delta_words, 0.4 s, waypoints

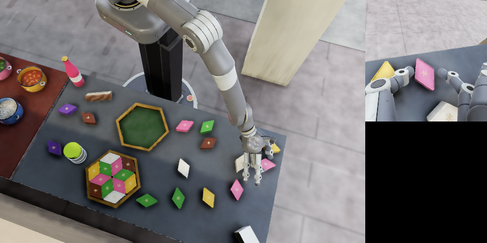R 384 1185 325, 51 69 -52, -59 -16 -79, 55, tips 0 -40 175, 30 124 158, 0 38 178, -30 124 158. Camera 2034, 1 92 40, 100 -2 0

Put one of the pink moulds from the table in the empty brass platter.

R left 1 down 14 tipaway 0 open 1t500500500i500502498m500500500r500502498
